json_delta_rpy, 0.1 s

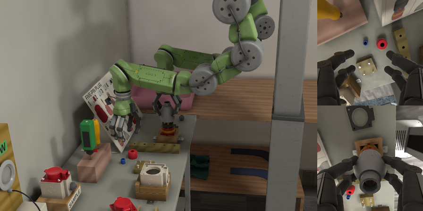R 375 -35 912, 0 0 -100, -100 0 0, 43, tips 19 -29 146, 18 30 146, -18 29 146, -18 -29 146. L 477 200 909, 0 0 -100, -32 -95 0, 62, tips 18 39 146, 18 -39 146, -18 -39 146, -18 39 146. Base. Camera -68 1493 1582, 28 -89 -37, -96 -28 -4

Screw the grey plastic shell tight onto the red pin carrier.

{"right": {"position": {"x": -0.1, "y": 0.3, "z": -1.6}, "grip": 0.22, "middle": {"middle_x": 0.0, "middle_y": -1.0, "middle_z": 0.0}}}
